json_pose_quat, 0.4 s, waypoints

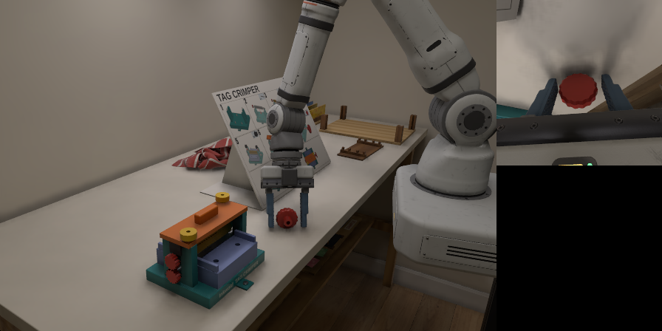R 390 157 17, -15 38 -91, -93 -37 0, 60. Base. Camera 231 952 437, 28 -90 -34, -95 -31 2
{"arm": {"position": [0.390, 0.157, 0.017], "rotation": [0.117, -0.809, 0.549, 0.171], "gripper": 0.060}, "base": [0.000, 0.000, 0.000]}

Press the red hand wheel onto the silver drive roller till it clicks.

{"arm": {"position": [0.389, 0.157, 0.017], "rotation": [0.116, -0.809, 0.550, 0.171], "gripper": 0.006}}
